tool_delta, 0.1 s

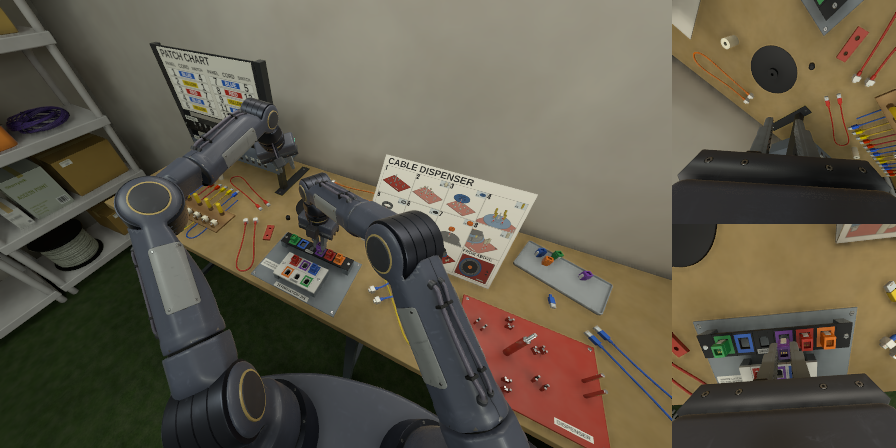R -50 620 489, 0 100 0, 88 0 -47, 16. L -160 463 683, 9 91 40, -96 19 -22, 30. Base. Camera 692, 0 73 68, 100 0 0

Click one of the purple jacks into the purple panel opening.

R500500500500500500484 L500500500500500500500 B500500500
